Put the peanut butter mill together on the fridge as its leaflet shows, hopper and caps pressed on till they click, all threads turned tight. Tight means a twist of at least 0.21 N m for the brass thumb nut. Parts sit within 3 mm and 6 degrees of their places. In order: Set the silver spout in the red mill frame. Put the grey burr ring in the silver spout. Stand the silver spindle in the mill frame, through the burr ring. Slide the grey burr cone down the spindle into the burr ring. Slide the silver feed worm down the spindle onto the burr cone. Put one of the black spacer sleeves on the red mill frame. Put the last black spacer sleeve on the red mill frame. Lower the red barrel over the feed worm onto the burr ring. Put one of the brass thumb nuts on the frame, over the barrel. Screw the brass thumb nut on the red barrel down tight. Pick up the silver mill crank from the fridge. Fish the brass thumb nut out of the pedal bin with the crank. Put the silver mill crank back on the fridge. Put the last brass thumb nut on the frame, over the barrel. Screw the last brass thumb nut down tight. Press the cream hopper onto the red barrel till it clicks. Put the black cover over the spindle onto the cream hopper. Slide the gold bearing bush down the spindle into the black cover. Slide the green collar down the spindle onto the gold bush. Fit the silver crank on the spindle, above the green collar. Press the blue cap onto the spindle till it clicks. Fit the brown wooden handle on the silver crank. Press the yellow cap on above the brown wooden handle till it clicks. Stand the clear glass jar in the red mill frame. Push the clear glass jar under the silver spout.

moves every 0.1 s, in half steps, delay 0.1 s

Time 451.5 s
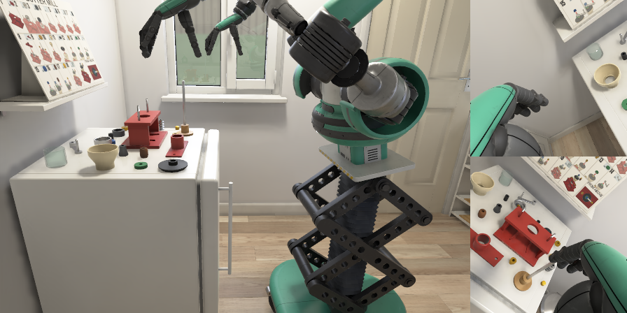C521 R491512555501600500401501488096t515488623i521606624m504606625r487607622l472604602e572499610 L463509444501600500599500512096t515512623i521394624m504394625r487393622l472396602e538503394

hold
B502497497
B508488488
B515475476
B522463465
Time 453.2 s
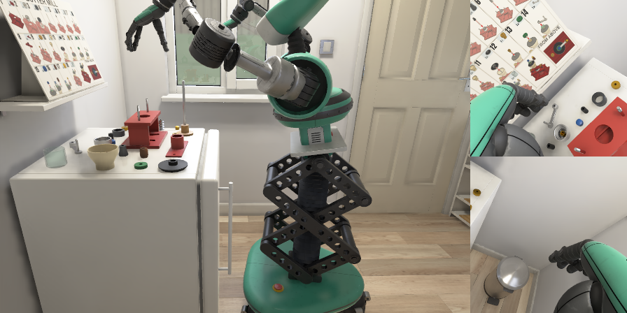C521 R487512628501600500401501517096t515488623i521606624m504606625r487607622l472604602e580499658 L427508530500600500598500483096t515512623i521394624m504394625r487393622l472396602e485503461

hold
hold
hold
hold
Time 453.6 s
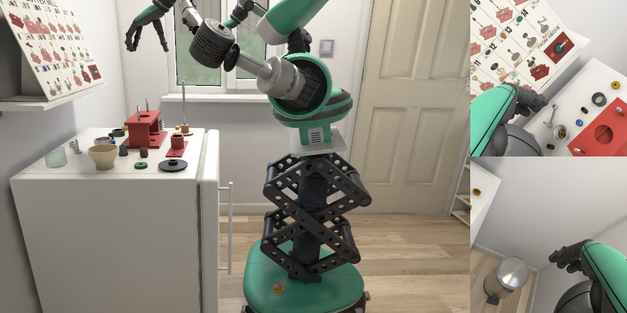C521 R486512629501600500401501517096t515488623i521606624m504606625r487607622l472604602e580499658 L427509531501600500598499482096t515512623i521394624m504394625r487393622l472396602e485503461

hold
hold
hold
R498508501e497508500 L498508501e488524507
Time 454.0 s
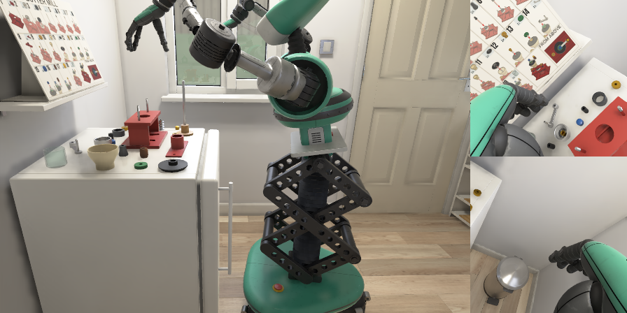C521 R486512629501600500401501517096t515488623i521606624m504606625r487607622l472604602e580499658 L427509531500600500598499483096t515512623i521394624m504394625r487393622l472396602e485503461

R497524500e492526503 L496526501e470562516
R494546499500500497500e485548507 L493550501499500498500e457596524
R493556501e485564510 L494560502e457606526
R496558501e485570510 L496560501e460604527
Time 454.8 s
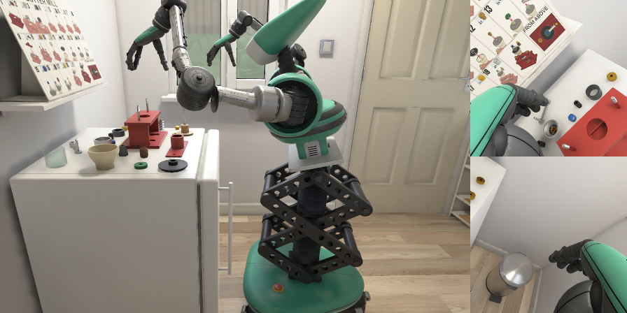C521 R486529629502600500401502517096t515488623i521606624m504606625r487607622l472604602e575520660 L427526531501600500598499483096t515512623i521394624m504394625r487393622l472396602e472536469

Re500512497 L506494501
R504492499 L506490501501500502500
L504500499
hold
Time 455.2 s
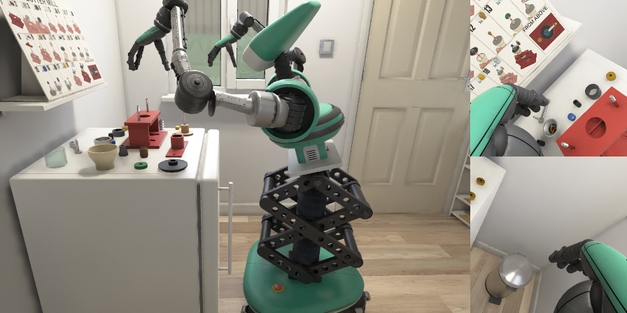C521 R487528629501600500401501517096t515488623i521606624m504606625r487607622l472604602e575522660 L428524531500600500599500483096t515512623i521394624m504394625r487393622l472396602e471536470

hold
hold
Li501500500r500508501l500501501
Li502500500m501500500r500538496l502520507
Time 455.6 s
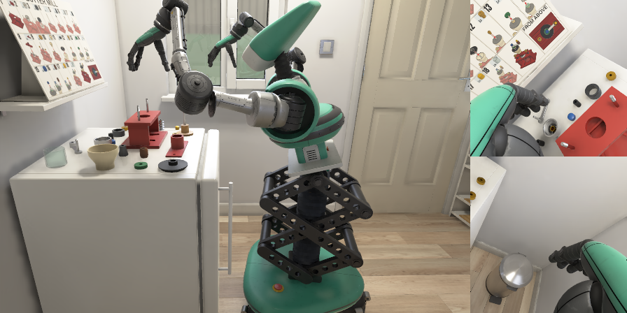C521 R486528629501600500401501517096t515488623i521606624m504606625r487607622l472604602e575522660 L427525531501600500599499483096t515512623i521394624m504394625r488394622l472396602e471536470

Lm502500500r502563471l505552499
Li502500500r502555450l507563472
Lr502529451l505543453
Lr501506474l502516460
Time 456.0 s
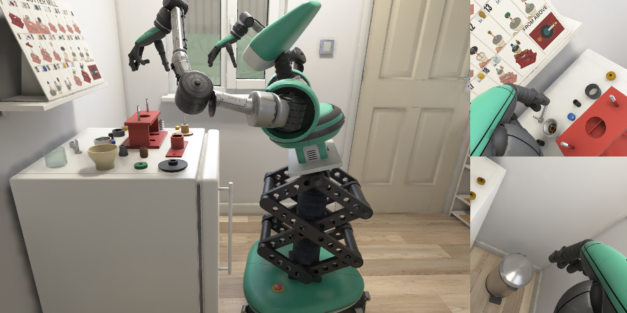C521 R486528629501600500401501517096t515488623i521606624m504606625r487607622l472604602e575522660 L427525531501600500599499483096t515512623i524395624m506394625r489460572l479462571e471536470

Ll500501483
Lr501500498l501500497
L492510493t500495501i500509501m500506500r500500496l501499497e503500488
L478528482t500489501i500514501m500511500e508506465
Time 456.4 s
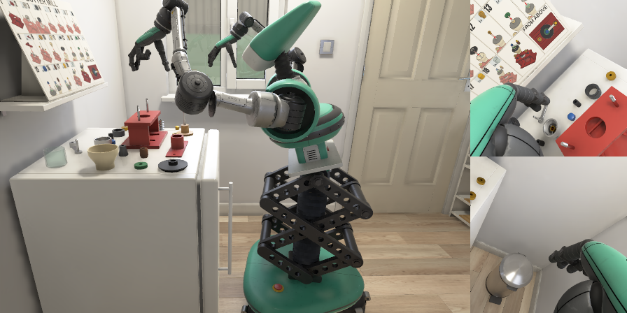C521 R486528629501600500401501517096t515488623i521606624m504606625r487607622l472604602e575522660 L427525530501600500598499483096t515511623i524397625m506395625r490460568l479462563e472536469

L460548468504502499500t500489501m500512500e513512446
L445564457507502499500t500494500i500504500m500505500l500500499e514528440
L437574450509502498500t500495500i500501500m500505500e512544447
L436580449509502498500t500492501i500504500l500500499e513552452
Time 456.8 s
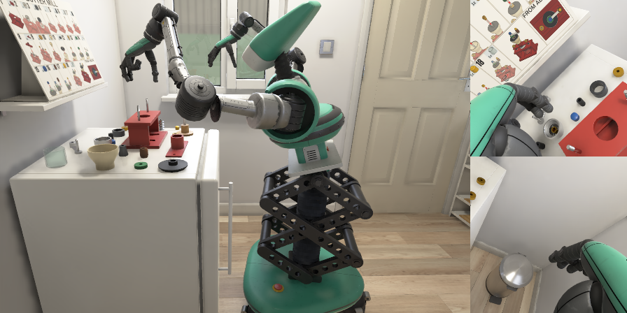C521 R486528629501600500401501517096t515488623i521606624m504606625r487607622l472604602e575522660 L417537523501600503598499482079t515501624i524408625m506405625r490460566l479461560e474541459

L436580451510502500500t500497500i500501500m500502500
L434580453510500500500t500494500i500502500m500503500
L434582458509500498500t500502500i500498500m500501500
L431586465507502499500
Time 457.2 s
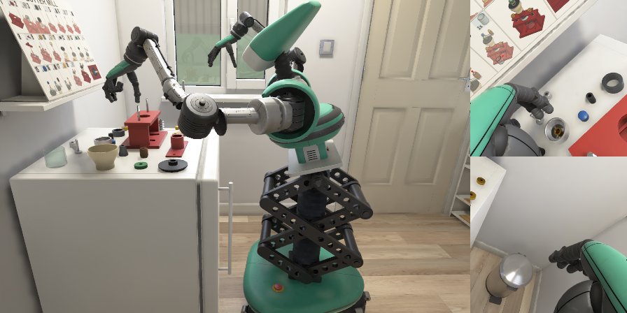C521 R486528629501600500401501517096t515488623i521606624m504606625r487607622l472604602e575522660 L404554514503599510598499481070t515495625i524410625m506409625r490460566l479461559e476550452

L432588475508502501500t500503500
L432586482508502501500
L439578490507500499500
L448566493506500501500
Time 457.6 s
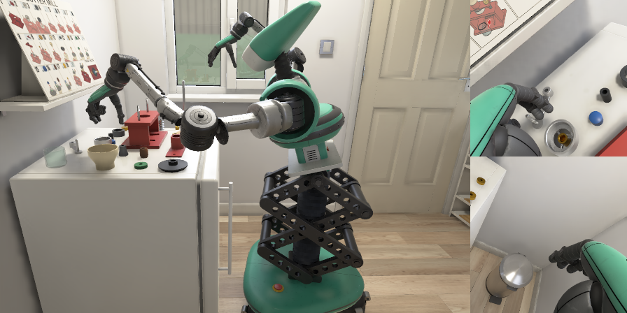C521 R486528629501600500401501517096t515488623i521606624m504606625r487607622l472604602e575522660 L391571510504599515598499479074t515498625i524409625m506409625r490460566l479461559e476558453

L465546497
L483522498501500502500
hold
hold
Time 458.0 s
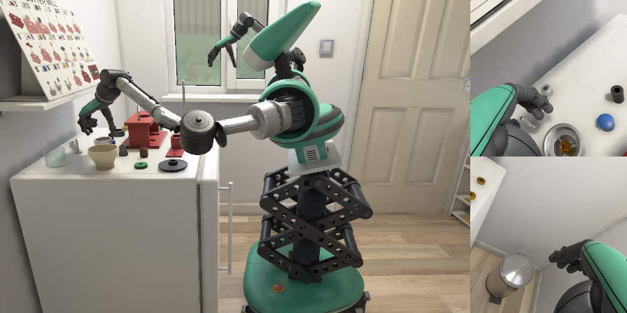C521 R486528629501600500401501517096t515488623i521606624m504606625r487607622l472604602e575522660 L386577509504599516598500479074t515498625i524409625m506409625r490460566l479461559e475560455

hold
hold
L498512501t500499500m500501500
R500498500 L500526503t500492500i500504500m500504500r500499499
L501536502t500499500i500502500m500502500r500499500
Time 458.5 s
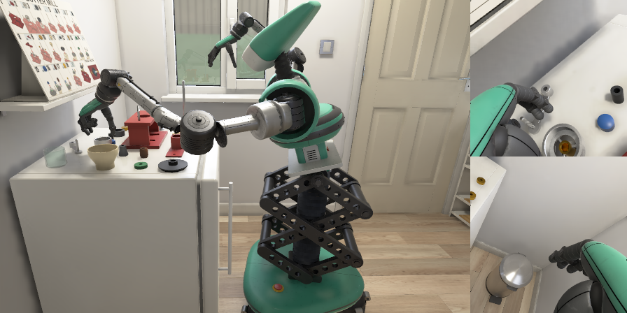C521 R486528629501600500401501517096t515488623i521606624m504606625r487607622l472604602e575522660 L386579510504599516598500479073t515497625i524409625m506409625r490460566l479461559e475561454

L500534500t500493500i500504500m500504500
L500524500t500502500i500501500m500499500r500500501
Li500500499
Li500499500
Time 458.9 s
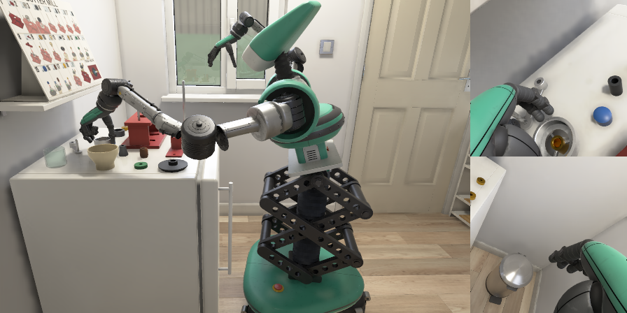C521 R486528629501600500401501517096t515488623i521606624m504606625r487607622l472604602e575522660 L386584510503599516598500479066t515493625i524412625m506412625r490460566l479461559e476564454

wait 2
Lt500496500i500506500m500505500
Li500505500
Li500505500
Lt500496500i500505500m501505500
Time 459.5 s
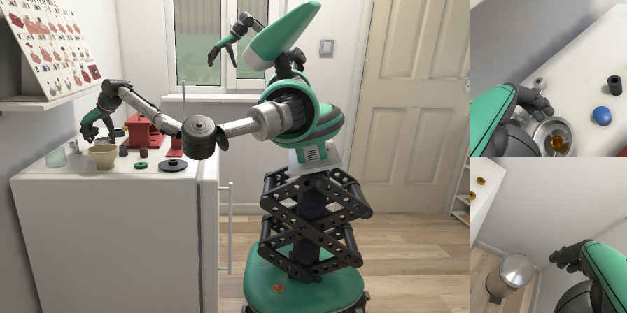C521 R486528629501600500401501517096t515488623i521606624m504606625r487607622l472604602e575522660 L386584510503599516598500479061t515492625i524416625m506415625r490460566l479461559e476564454

Li500505500m501505500
Lt500496500i500505500m500505500
Lt500496500i500505500m500505500
Lt500501500i500501500m500505500
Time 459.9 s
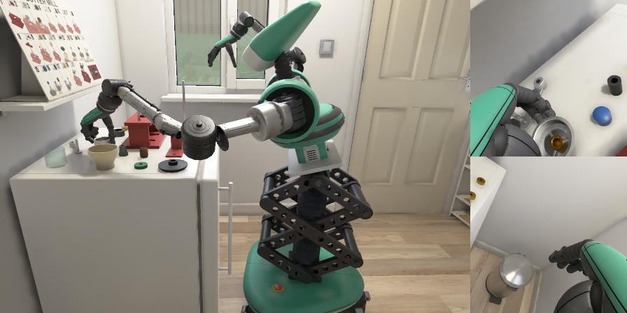C521 R486528629501600500401501517096t515488623i521606624m504606625r487607622l472604602e575522660 L386584510503599516598500479054t515490625i524421625m507422626r490460566l479461559e476564454

Lt500499500m500501500
Lt500494499i500502499m500501499r500500499
Lt500488499i499505500m500503499r500500497l501500497
Lt501487499m500504499
L503488498t501488499i499507500m500507499r500500497
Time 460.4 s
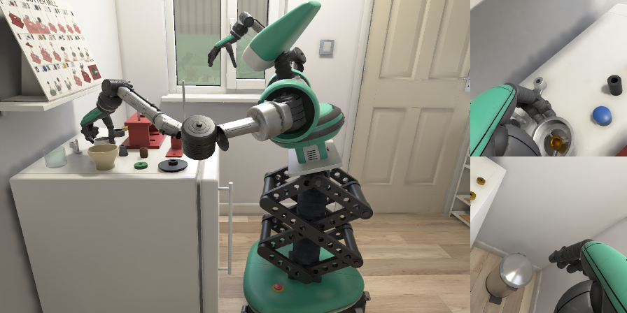C521 R486528629501600500401501517096t515488623i521606624m504606625r487607622l472604602e575522660 L386584510503599516598500479052t515488624i524421626m506421625r490460564l479461557e476564454

L505472496t501488499r500500497l501500498
L518456488i500508499l500500498
L541450478r500500497l500500498
L567450465500502500500r500500497l500500498
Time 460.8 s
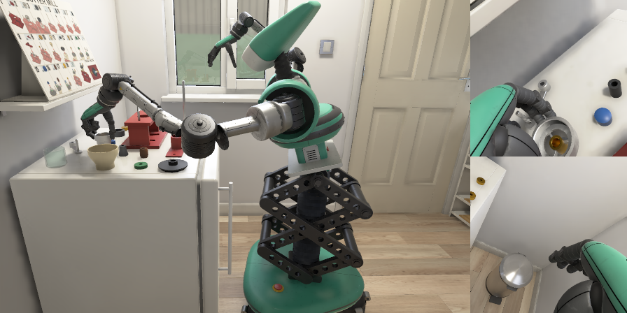C521 R486528629501600500401501517096t515488623i521606624m504606625r487607622l472604602e575522660 L390577508503599516598500479051t515488624i524422626m507422625r490460561l479461555e477562451

L587452459
L601452460500504497500i499506499r500499497l500499498
L609452470500504497500
L612452480500506497500e552482441
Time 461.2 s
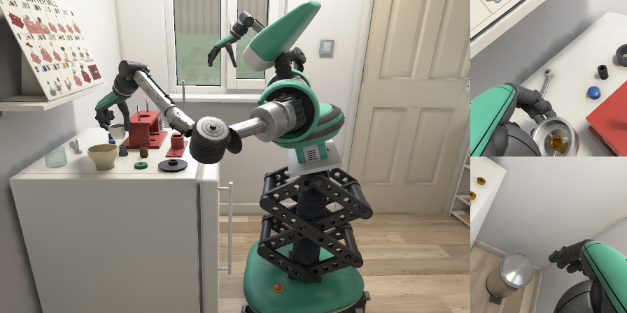C521 R486528629501600500401501517096t515488623i521606624m504606625r487607622l472604602e575522660 L408568500503599517597501478051t515488624i524422625m507422625r490459558l478460552e487561437

L612452493r500499499l500499499e549478449
L608454514499504498500
L601454537499504498500
L577458562499506498500r499499499l500499499
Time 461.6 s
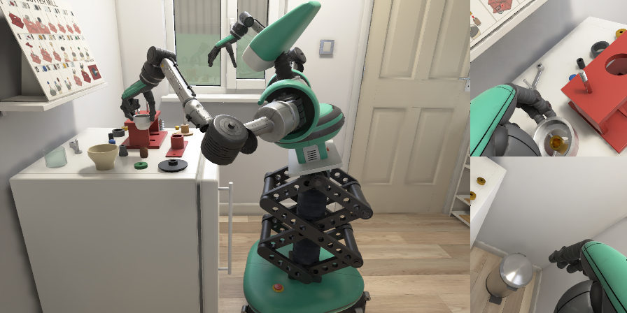C521 R486528629501600500401501517096t515488623i521606624m504606625r487607622l472604602e575522660 L430559502503599516597501475051t515488624i524422625m507422625r490459557l478459552e494557430

L547468582
L509480598500504497500
L474490605500504497500
L446500602500504500500
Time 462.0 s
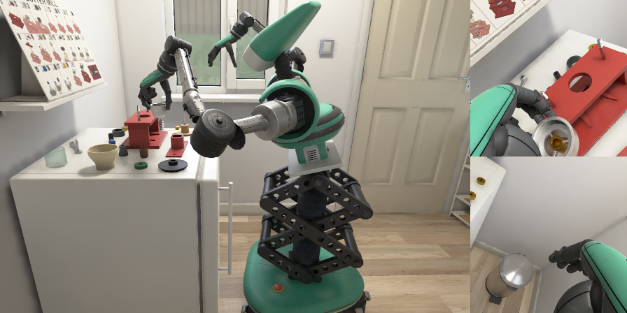C521 R486528629501600500401501517096t515488623i521606624m504606625r487607622l472604602e575522660 L432554523505599516596499472051t515488624i524422625m507422625r490458556l478458551e482555442

L427506594500504500500e446488583
L418510577501504502500
L420512561501504502500
L441512539
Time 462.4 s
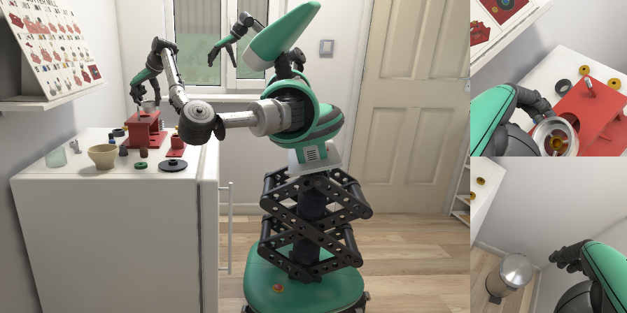C521 R486528629501600500401501517096t515488623i521606624m504606625r487607622l472604602e575522660 L418556536506599515595499469051t515488624i524422625m507422625r489458556l478458551e473553458

L468506518
hold
hold
hold
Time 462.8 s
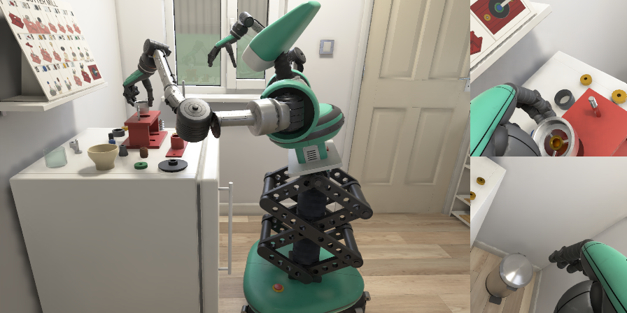C521 R486528629501600500401501517096t515488623i521606624m504606625r487607622l472604602e575522660 L414557539506599516595499469051t515488624i524422625m507422625r489458556l478458551e472553461

L504506502500500503500
L507514502
L504514502501500502500
L499508498
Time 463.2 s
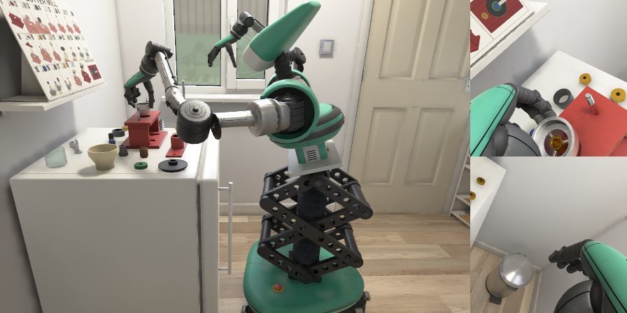C521 R486528629501600500401501517096t515488623i521606624m504606625r487607622l472604602e575522660 L415559539504599516595501469051t515488624i524422625m507422625r489458556l478458551e472555460

L499506498
L499508498
L499510498
L500510500
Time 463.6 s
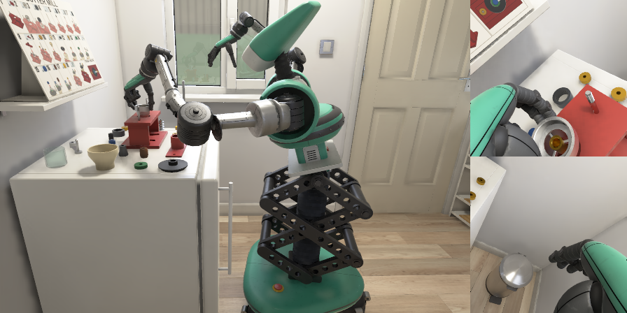C521 R486528629501600500401501517096t515488623i521606624m504606625r487607622l472604602e575522660 L414561539504599516595501469051t515488624i524422625m507422625r489458556l478458551e473556459

L500514500
L501518502
L500522500
L502524499
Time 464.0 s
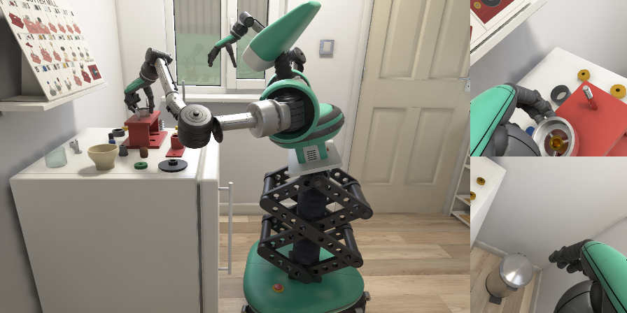C521 R486528629501600500401501517096t515488623i521606624m504606625r487607622l472604602e575522660 L415565539504599516595501469051t515488624i524422625m507422625r489458556l478458551e473558459

L502514499
hold
L500504500
hold
R500500500
Lt500494500i500503500m500503500
Lt500501500i500501500m500501500
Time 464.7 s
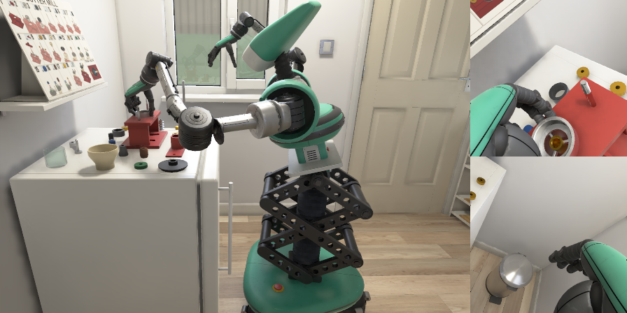C521 R486528629501600500401501517096t515488623i521606624m504606625r487607622l472604602e575522660 L415566539504599516595501469052t515489625i524422625m507422625r489458556l478458551e473559458

Li500499500m500499500
Lt500501500i500498500m500498500
Lt500501500i500497500m500497500
Lt500502500i500497500m500496501
Lt500507500i500492500m500489501r500500503l501502503
Lt500508500m500487501r500501504l500501503
L500490500t500504500m499486501r501503505l501502506
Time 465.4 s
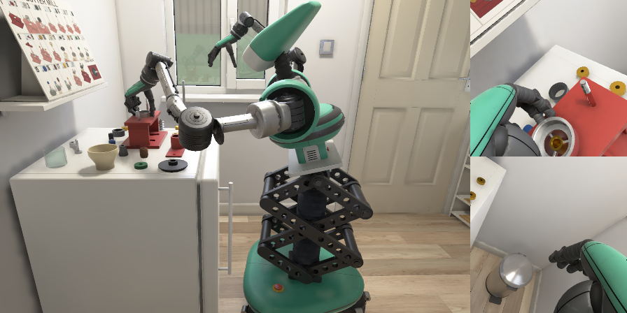C521 R486528629501600500401501517096t515488623i521606624m504606625r487607622l472604602e575522660 L415566539504599516595501469063t515494625i524415626m507418625r490458557l478459552e473559458

L500468500t500499500m499490500r500501506l500501503
L498440501496500501500m499497500
L500420503491502502500m500503500r500499503l500500502
L492408509488502504500m500505500r500500502e487436541
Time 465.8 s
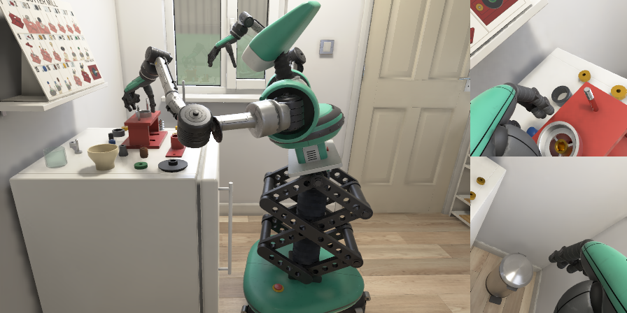C521 R486528629501600500401501517096t515488623i521606624m504606625r487607622l472604602e575522660 L414558539504599514595501469071t516496625i524412625m506406625r490460564l478460556e472553462

L481402521487502506500r500500502e488424558
L468408530487502506500i499499500l501500502
L457426536488502504500
L450462537490502503500
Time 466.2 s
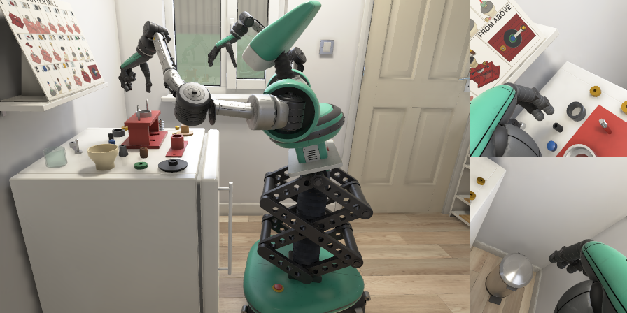C521 R486528629501600500401501517096t515488623i521606624m504606625r487607622l472604602e575522660 L410540543501600506595501467069t515495625i524412625m506411625r490460566l478460559e470539475

L445500534491502505500l500501501
L444540532489502506500
L443574528488502507500
L449596525487502506500
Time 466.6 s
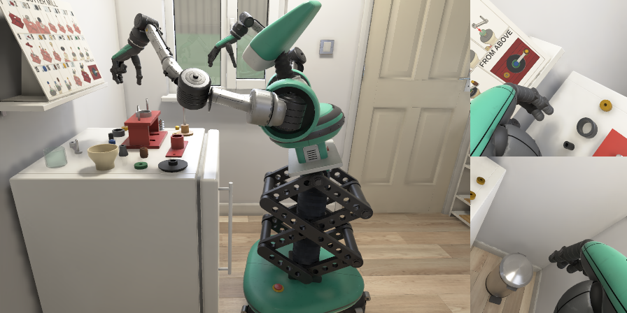C521 R486528629501600500401501517096t515488623i521606624m504606625r487607622l472604602e575522660 L399542550499600498594500466069t515495625i523412625m506411625r490460566l478461560e469537487

L453606522487502506500
L458608518485502507500
L463610514486504508500e494540512
L466608512488504507500
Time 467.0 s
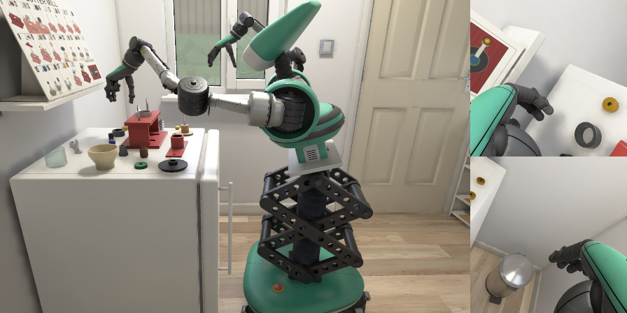C521 R486528629501600500401501517096t515488623i521606624m504606625r487607622l472604602e575522660 L390562553496599488593500464069t515495625i523412625m506411625r490460566l478461560e468544492

L469602509489502506500
L478578507491502505500
L491540505
hold
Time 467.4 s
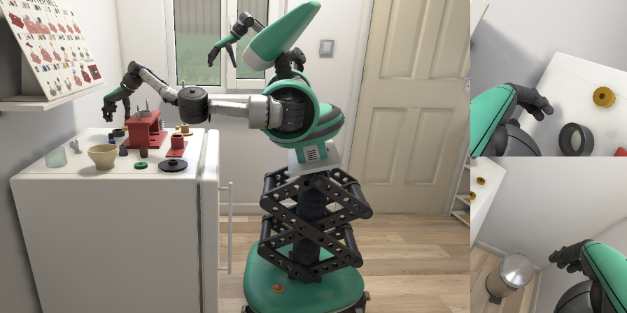C521 R486528629501600500401501517096t515488623i521606624m504606625r487607622l472604602e575522660 L384580555492598481593500462069t515495625i523412625m506411625r490460566l478461560e468550495

L502498499
hold
L500502500t500498500i500502500m500503500
L498514501t500496500i500504500m500505500
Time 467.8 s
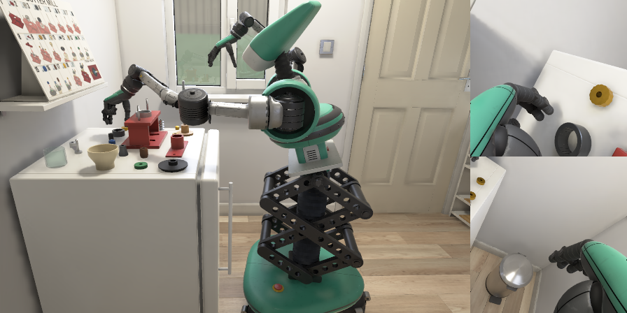C521 R486528629501600500401501517096t515488623i521606624m504606625r487607622l472604602e575522660 L384581555492598481593500462069t515495625i523412625m506411625r490460566l478461560e468551494

L498526501i500504500
L500536500i500501500m500501500
L502534499500498500500t500493500i500503500m500503500r500500498l501499498
L500522500t499500500i501500500m501501500r500501500l501500500
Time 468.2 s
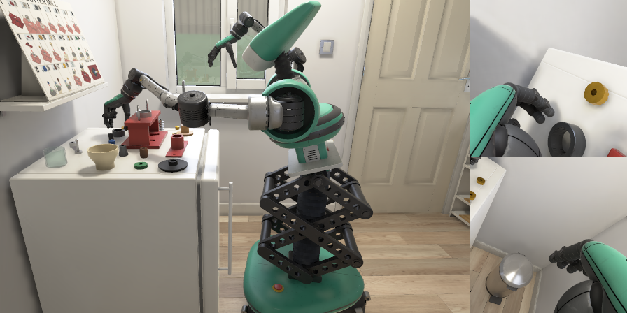C521 R486528629501600500401501517096t515488623i521606624m504606625r487607622l472604602e575522660 L384586555492598481593500462061t516491625i523415625m506415625r490460566l478461560e468554494

L500510500t500496500i500503500m500503500r500500499l501500499
Lt499502500i501500500m500499500r500500501l500500501
Lt500501500
Li500499500m500499500
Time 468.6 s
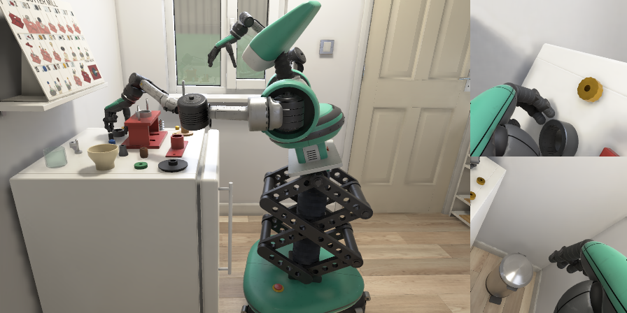C521 R486528629501600500401501517096t515488623i521606624m504606625r487607622l472604602e575522660 L384588555492598481593500463059t515490625i524416625m506416625r490460566l479461560e468554494

hold
Lt500498500i499503500m500503500
Lt500495500i500505500m500505500
Lm500505500
Lt500496500i500505500m500505500
Lt500496500i500505500m500505500
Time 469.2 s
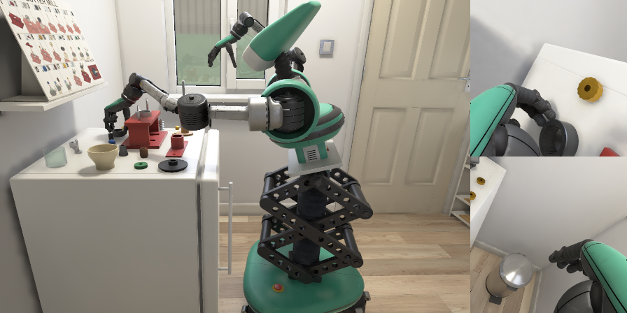C521 R486528629501600500401501517096t515488623i521606624m504606625r487607622l472604602e575522660 L384588555492598481593500463049t515485625i524421626m506421625r490460566l479461560e468554494

Lt500496500i500505500m500505500
Lt500496500i500505500m500505500
Lt500501500i500501500m500505500
Lt500498500i500501500m500501500
Lt500493499i500503499m500502499r500500499l500500499
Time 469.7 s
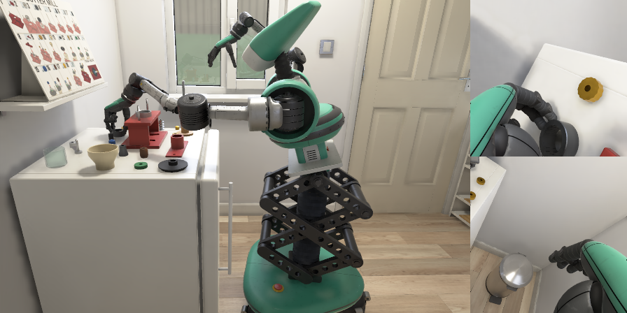C521 R486528629501600500401501517096t515488623i521606624m504606625r487607622l472604602e575522660 L384588555492598481593500463043t515484625i524425626m506427626r490460566l479461560e468554494

Lt501488498i499505499m500503498r500500497l501500497
Lt501487498i499506499m500505498
L501494502t501487498i499507499m500506499r500500497
L503474500m500506499r500500497l501500497
L505448503500502500500
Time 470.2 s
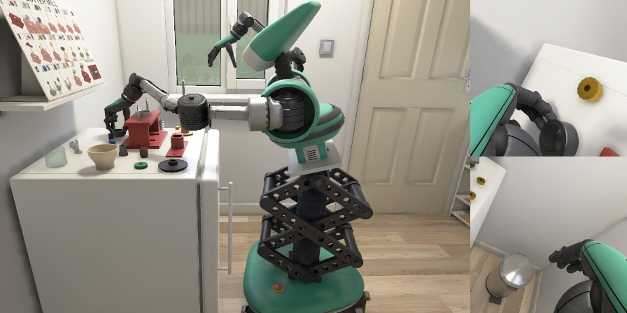C521 R486528629501600500401501517096t515488623i521606624m504606625r487607622l472604602e575522660 L384588555492598481593500463041t515482624i524426625m506427625r490460563l479461557e468554494

L517420512r500500497
L532404521500504500500r500500497l500500498e502450512
L542392528500504500500
L547390527499504498500
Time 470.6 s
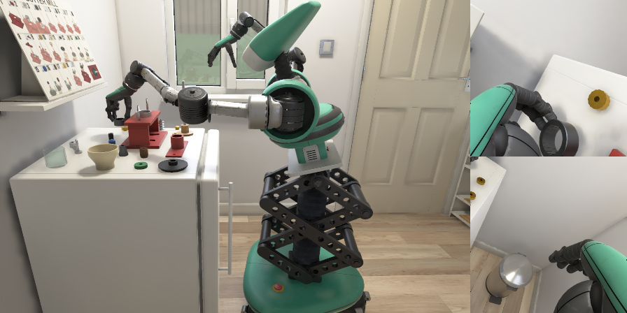C521 R486528629501600500401501517096t515488623i521606624m504606625r487607622l472604602e575522660 L389569558492598481592500461041t515482624i524426625m506427625r490460559l479461553e469545496

L549390523499506498500r500499498l500499498
L551392513
L548404493500504500500
L544422475500504500500t500488498r500499499l500499499
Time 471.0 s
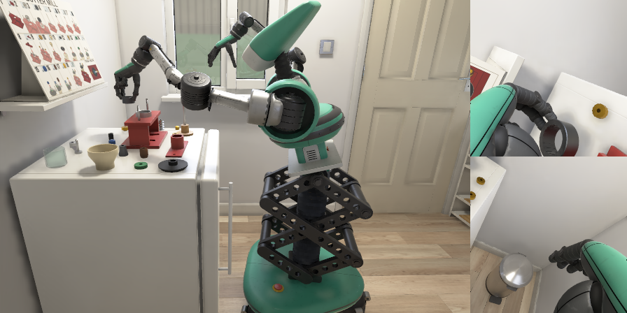C521 R486528629501600500401501517096t515488623i521606624m504606625r487607622l472604602e575522660 L398551562491598481591500458041t515482624i524426625m506427625r490459557l479460552e470536497

L536458446500504500500e496490437
L535494429499504498500
L539532418499504498500r499499499l500499500
L547554421500504497500
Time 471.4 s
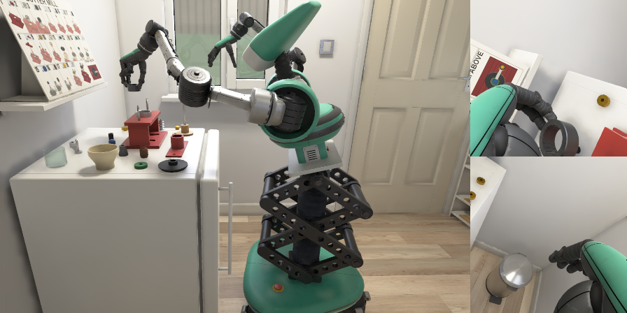C521 R486528629501600500401501517096t515488623i521606624m504606625r487607622l472604602e575522660 L405544551490598481590500456041t515482624i524426625m506427625r490459557l478459551e469538482

L550560435
L546552456500502497500
L529532479499502498500
L512514493
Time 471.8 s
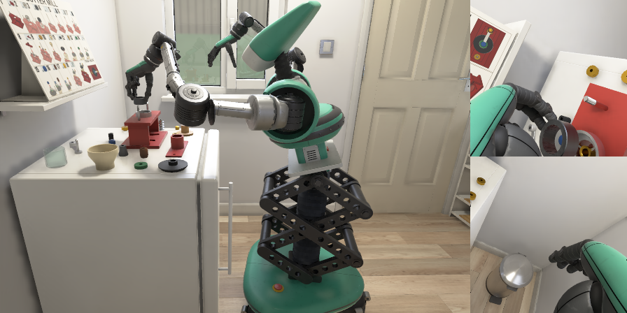C521 R486528629501600500401501517096t515488623i521606624m504606625r487607622l472604602e575522660 L414554540490598482589501454041t515482624i524426625m506427625r490458556l478458551e470546467

hold
hold
hold
L504508499
